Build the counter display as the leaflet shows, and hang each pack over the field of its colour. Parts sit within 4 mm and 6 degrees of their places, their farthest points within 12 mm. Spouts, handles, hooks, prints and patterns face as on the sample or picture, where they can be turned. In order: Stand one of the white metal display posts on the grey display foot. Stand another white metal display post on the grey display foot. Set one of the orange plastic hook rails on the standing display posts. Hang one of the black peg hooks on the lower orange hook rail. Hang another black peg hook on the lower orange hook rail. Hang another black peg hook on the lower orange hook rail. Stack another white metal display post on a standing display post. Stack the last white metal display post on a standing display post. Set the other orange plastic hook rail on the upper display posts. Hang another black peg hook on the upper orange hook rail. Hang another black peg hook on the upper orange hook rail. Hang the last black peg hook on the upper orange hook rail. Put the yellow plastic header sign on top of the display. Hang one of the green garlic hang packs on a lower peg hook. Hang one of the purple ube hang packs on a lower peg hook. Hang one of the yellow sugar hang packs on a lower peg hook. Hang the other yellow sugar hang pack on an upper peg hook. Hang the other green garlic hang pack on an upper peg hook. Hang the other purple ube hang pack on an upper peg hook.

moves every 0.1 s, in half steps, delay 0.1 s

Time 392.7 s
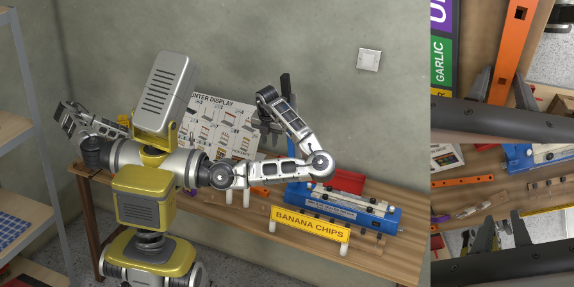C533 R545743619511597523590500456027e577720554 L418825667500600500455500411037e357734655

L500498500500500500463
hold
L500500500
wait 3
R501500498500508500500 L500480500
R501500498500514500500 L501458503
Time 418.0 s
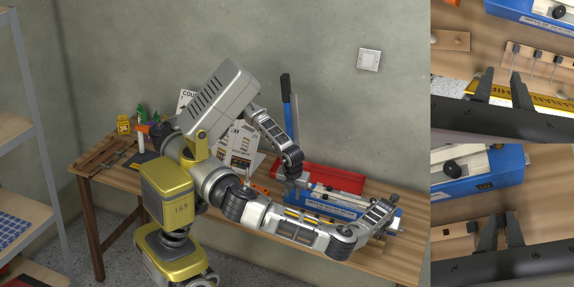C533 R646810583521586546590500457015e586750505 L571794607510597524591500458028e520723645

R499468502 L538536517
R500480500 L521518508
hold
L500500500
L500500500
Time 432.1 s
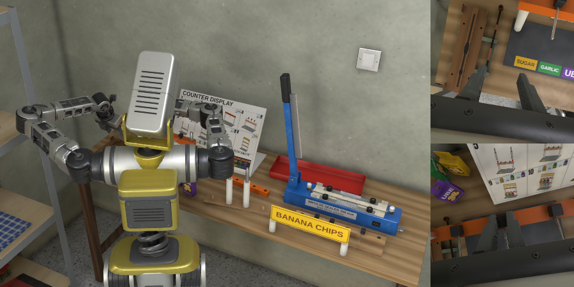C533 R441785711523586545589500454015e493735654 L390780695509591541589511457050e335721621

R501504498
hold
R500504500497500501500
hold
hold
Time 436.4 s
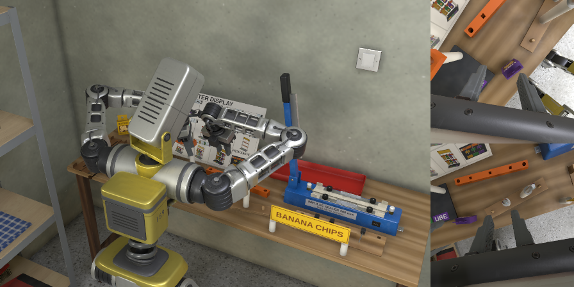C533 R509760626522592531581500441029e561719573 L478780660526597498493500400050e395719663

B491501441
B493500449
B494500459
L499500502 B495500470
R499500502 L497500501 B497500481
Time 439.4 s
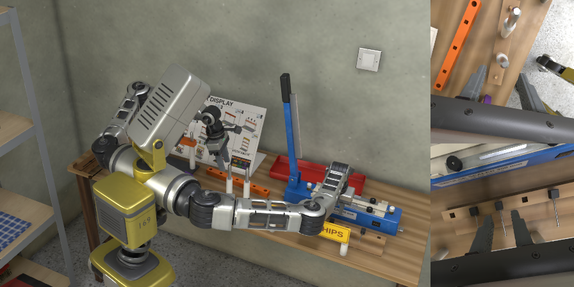C533 R606800597511597523590500457029e566741521 L506780637525597493471500404050e425718665

hold
hold
R498500504
hold
hold
R502498501
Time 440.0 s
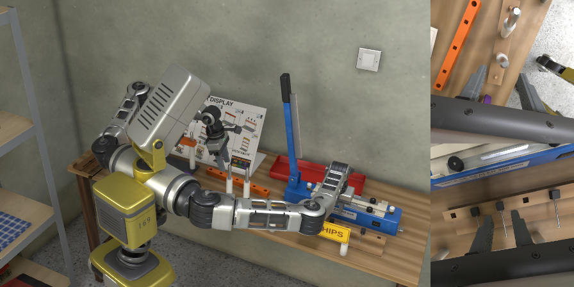C533 R606800597511597523590500457029e566742521 L506780637525597493471500404050e425718665

hold
R500500500
L503510499
L507526499
L512544499
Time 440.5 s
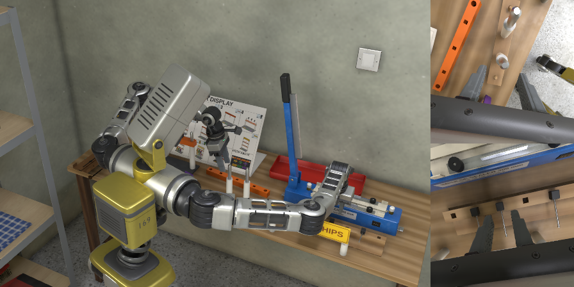C533 R606800597511597523590500457029e566741521 L507781637525597492471500404050e425718665

L517556497
L515554496
L511542496
L508532497
L507528499e513508497
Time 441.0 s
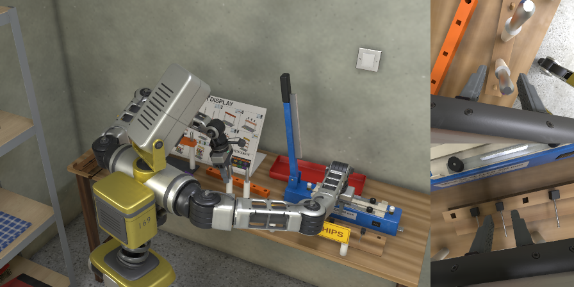C533 R606800597511597523590500457029e566741521 L510795636525597493471500404050e431726665

L505520498
L501508498
hold
hold
L502500501500498500460
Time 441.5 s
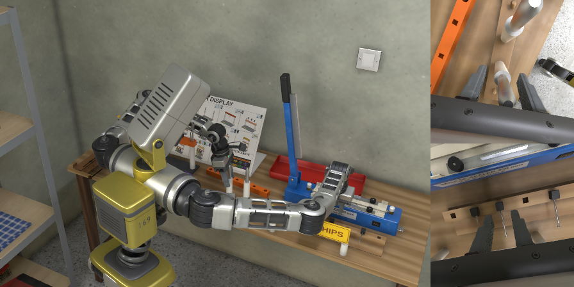C533 R606800597511597523590500457029e566741521 L511798636525597493471500404050e432726664

L502500501500500500460
L500500500500500500461
hold
hold
hold
L500478500
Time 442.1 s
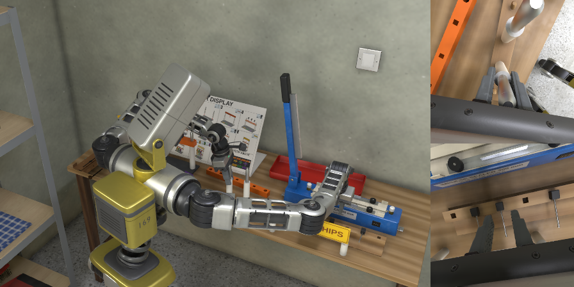C533 R606800597511597523590500457029e566741521 L511798636525597493471500404023e432726664

L499456502
L496438507500498500500
L491430518500494500500
L475430546500486500500
L457434577500478500500
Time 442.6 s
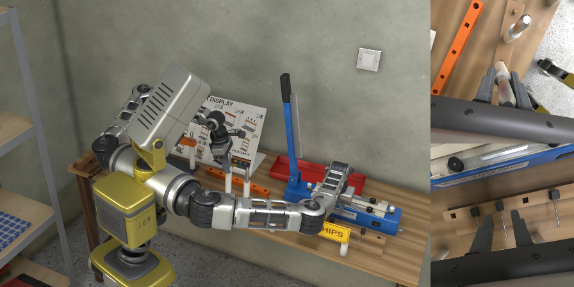C533 R606800597511597523590500457029e566741521 L508782641525597494477500403023e426719665

L448436590500472500500
L447436592499472502500e435474501
L450436591501472503500
L450434591502470501500
L450434591500472500500
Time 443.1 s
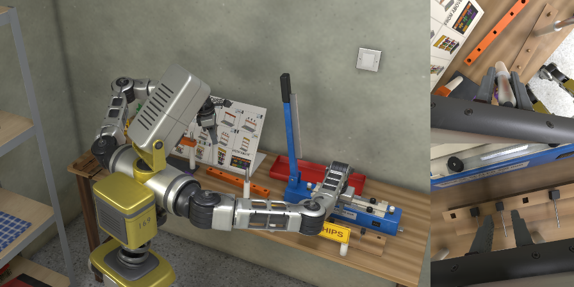C533 R606800597511597523590500457029e566742521 L494764667526597501504500400023e408713666

L450436591500472500500
L452440588502472501500
L454444580502474501500
L464454563502480501500
L476470544500486500500
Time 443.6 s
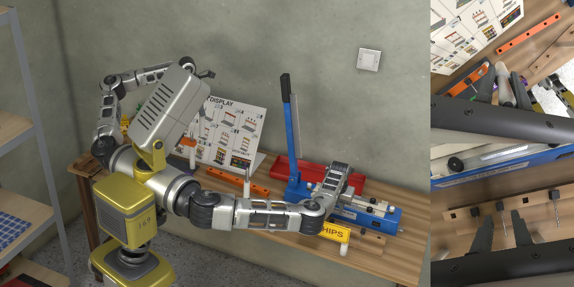C533 R606800597511597523590500457029e566742521 L482749688525597507527500404023e401711665

L489484521
hold
hold
hold
hold
hold
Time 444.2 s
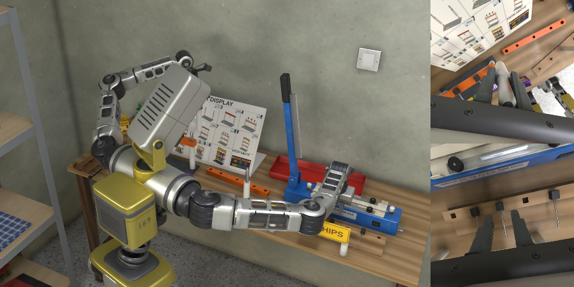C533 R606800597511597523590500457029e566742521 L480746692524597508530500405023e401710664

L500500500
R501500498
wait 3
L481504506
L462510513e463506497
L462514514501498498500e463506497
L470516512
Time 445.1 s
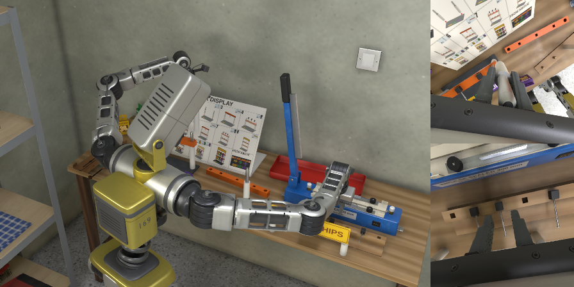C533 R606800597511597523590500457029e566742521 L476747693524597508531500405023e397711664

L483520507502500501500
L495522502
L501520498
L500520500
L499526502
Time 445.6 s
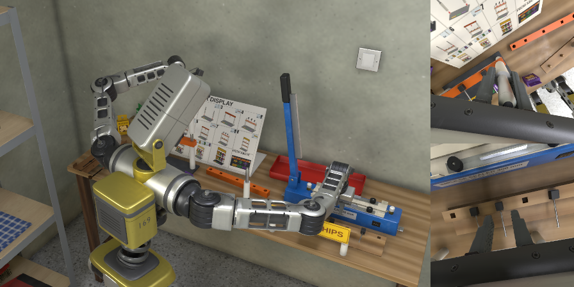C533 R606800597511597523590500457029e566741521 L472753695524597509531501405023e392714664

L499540502
L499548502
L499548502
L499546502
L499544502
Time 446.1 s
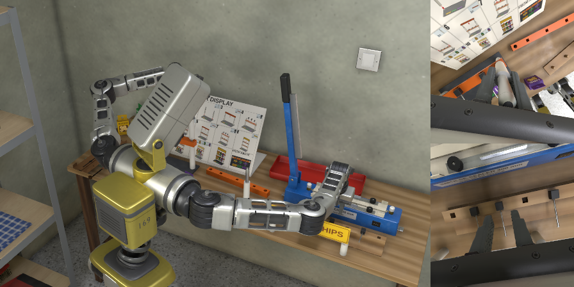C533 R606800597511597523590500457029e566741521 L472760695525596509531501405023e391717665

L497532501
hold
hold
hold
L497512501
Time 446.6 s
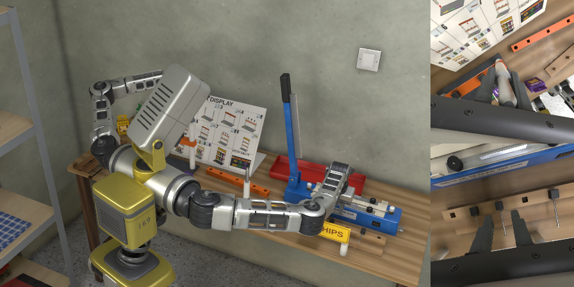C533 R606800597511597523590500457029e566741521 L472762695527596510531501405023e390718665

L497500501
L497496501
L498496499
hold
hold
L498496499500500500517
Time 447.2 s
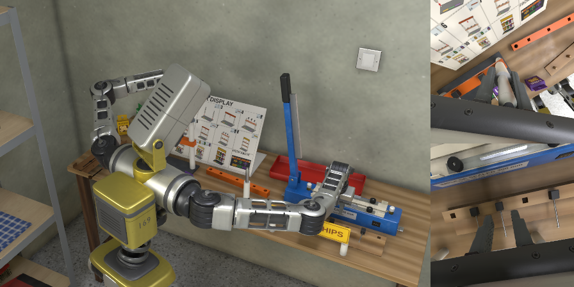C533 R606800597511597523590500457029e566742521 L472762695525596509531501405023e391718665

hold
L500500500499500502500
hold
L500498500
L495480497
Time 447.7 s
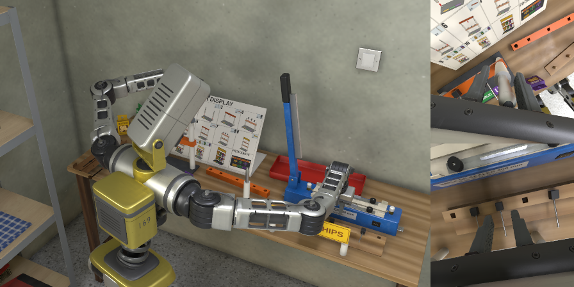C533 R606800597511597523590500457029e566741521 L472762695525597509531501405040e391718665

L493458496
L492444498e499476493
L494436495e502472492
L496424485499504502500e509468491
L506420470498508504503
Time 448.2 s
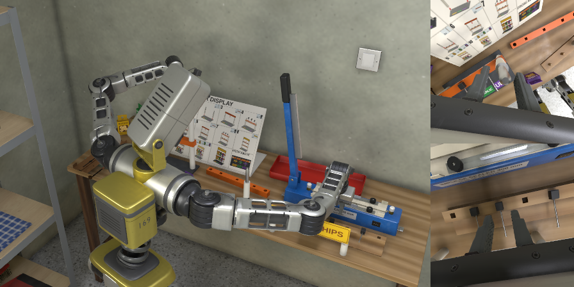C533 R606800597511597523590500457029e566741521 L470748694524597508531501405040e391711663

L531444446499514506500
L555480425500520509500
L568518422499522511500
L571548426500520509500
L571560428500520509500
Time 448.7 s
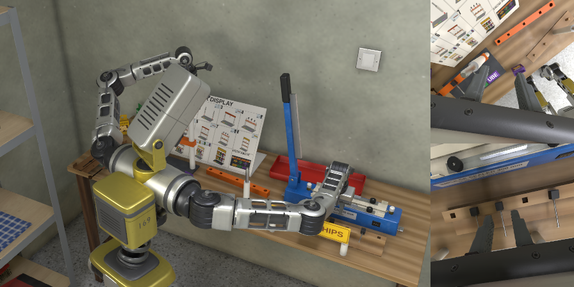C533 R606800597511597523590500457029e566742521 L482741677518598504515502401043e405706663

L571560428498520508503e570500499
L571558428498520508500e572500494
L571560428501520507500
L571558428501520507500
L571558430500520509500
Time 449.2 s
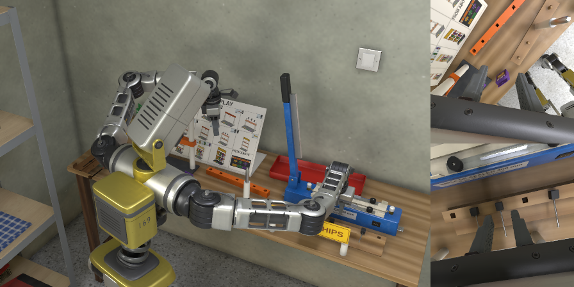C533 R606800597511597523590500457029e566741521 L500756659511599502497502400046e422707662

L571558430498520508500
L571558430499518506504
L567556433501518507500
L562552437501518507500
L548540453500514504500
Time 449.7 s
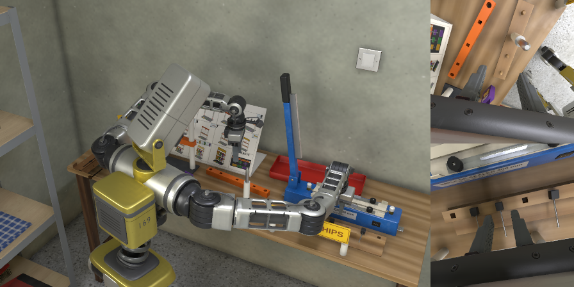C533 R606800597511597523590500457029e566741521 L519773639503600500479501402050e447714654

L531526469501508503500
L516512486500504500500
hold
hold
hold
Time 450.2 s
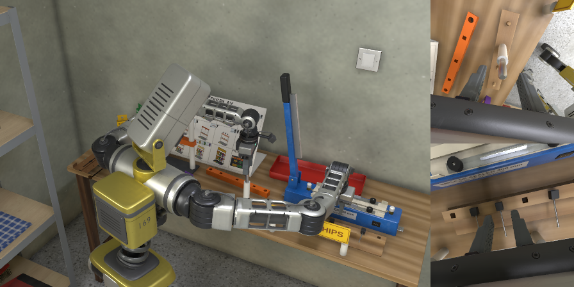C533 R606800597511597523590500457029e566741521 L527779631500600500471500404050e457718647

hold
hold
L500518500
L501538498
L499552497499500502500
L498556499
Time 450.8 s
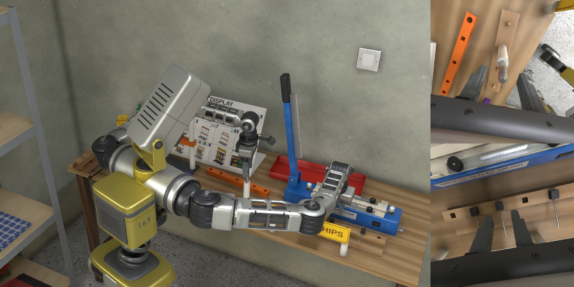C533 R606800597511597523590500457029e566741521 L527783631500600500471500404050e457720648

L500550500
L500538500
L500528500e505510498
L500526500e504506497
L500514500
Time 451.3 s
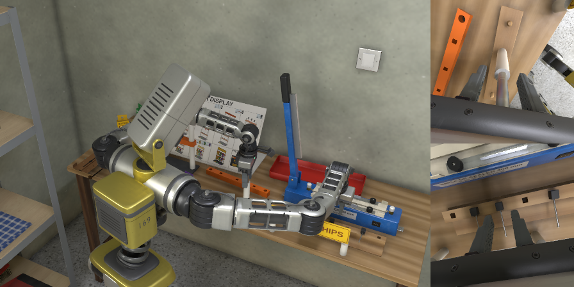C533 R606800597511597523590500457029e566741521 L527795631500600500471500404050e459726648

L500504500
hold
L500500500500500500460
L500500500500500500460
L500500500500500500467
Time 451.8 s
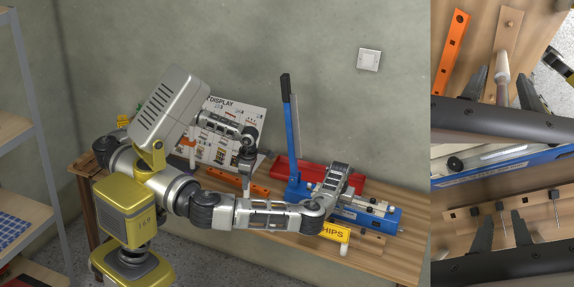C533 R606800597511597523590500457029e566742521 L527797631500600500471500404023e459726648

hold
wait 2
L500478500
L499454502
L491436509500496500500
L478432518500490500500
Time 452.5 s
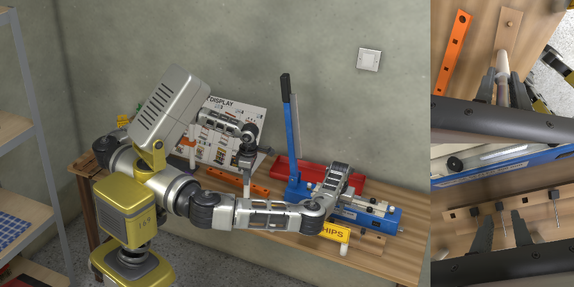C533 R606800597511597523590500457029e566742521 L527791632500600500472500404023e457722648

L447438543500480500500
L421448565500472500500
L408454577499466502500
L408456577499466502500
L408456577500466500500
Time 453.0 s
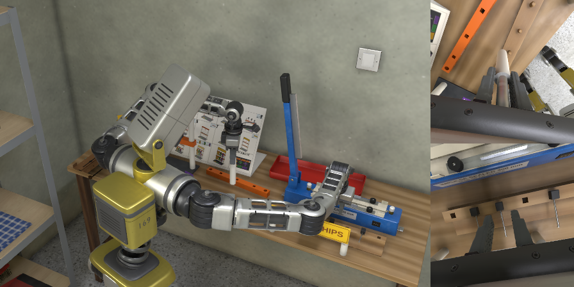C533 R606800597511597523590500457029e566742521 L511776645500600500492500400023e441714658

L406454576500466500500e403476523
L406454576501466503500e405480515
L408456577501466503500e411486509
L408458577499466502500e413492504
L408460577500466500500
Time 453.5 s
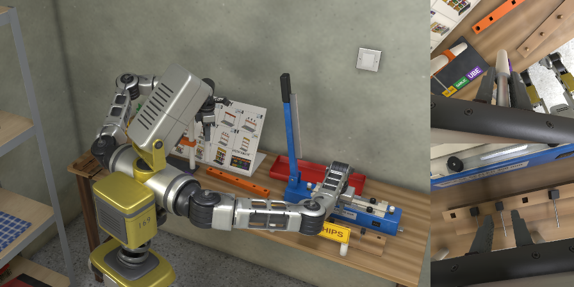C533 R606800597511597523590500457029e566741521 L485764666500600500525500403023e413709664

L407464579500466500500
L404468580499466502500
L404472580501466503500
L404476580502468501500
L404478580502468501500e452506489
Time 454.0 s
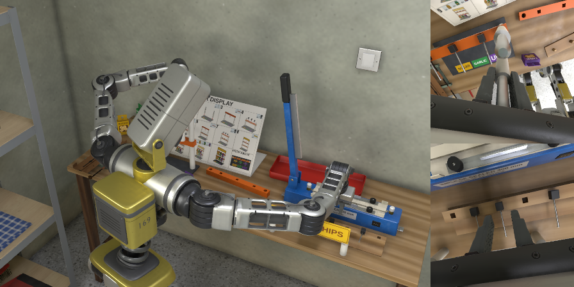C533 R606800597511597523590500457029e566742521 L456754690500600499558500418023e389712663

L404480582500466500500e462502490
L404478580500466500500
L404478580502466501500
L407478579502468501500
L415480572501470503500
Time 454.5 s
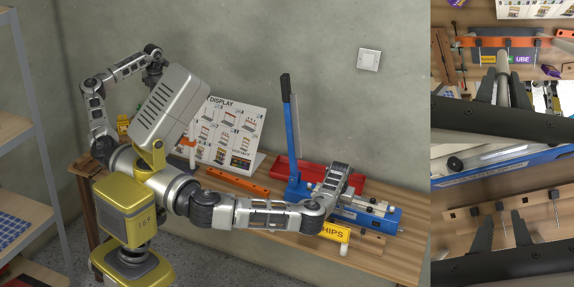C533 R606800597511597523590500457029e566741521 L432749710501600499579499438023e383713661

L434484556501476503500
L456488539502484501500
L479494521
hold
hold
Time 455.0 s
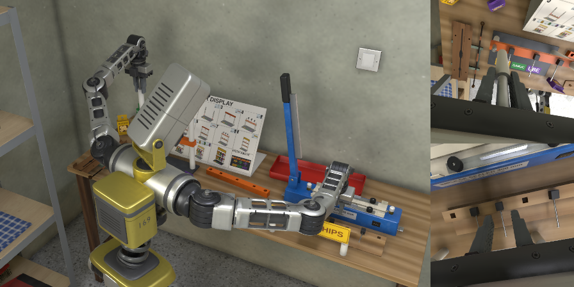C533 R606800597511597523590500457029e566741521 L416745724500600500589499455023e385712662

hold
hold
hold
L486506506
L472514511
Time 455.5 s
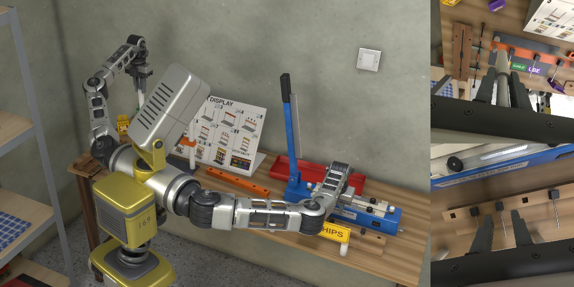C533 R606800597511597523590500457029e566741521 L415745724500600500589500454023e385712662

L474520507
L485520504
L495520502
L500520500
L500518500
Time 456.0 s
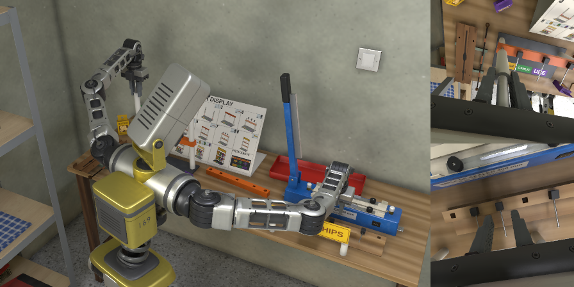C533 R606800597511597523590500457029e566741521 L411751725500600500589500454023e382715662

L498520499
L500528500
L499538502497498501500
L499544502
L497546501498500499500
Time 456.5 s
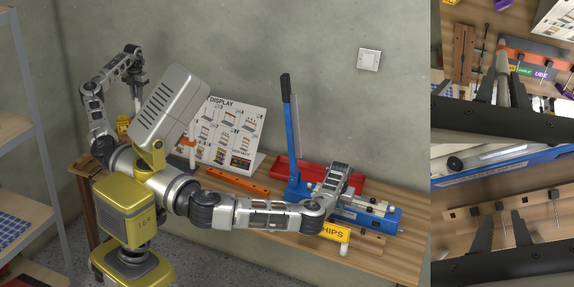C533 R606800597511597523590500457029e566741521 L411757726500600500589500455023e381717662

L497544501
L498540499e492506498
L498528499
L497526501
hold
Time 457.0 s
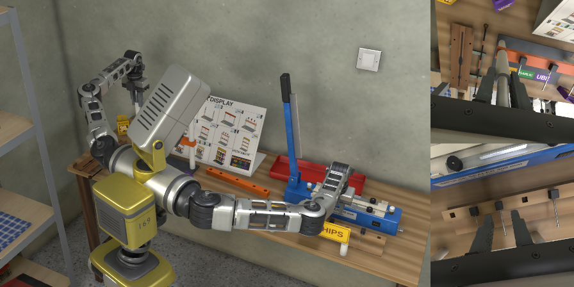C533 R606800597511597523590500457029e566742521 L411762725501600501589500455023e379719662

hold
L497510501
L497498501
L500496500
hold
hold
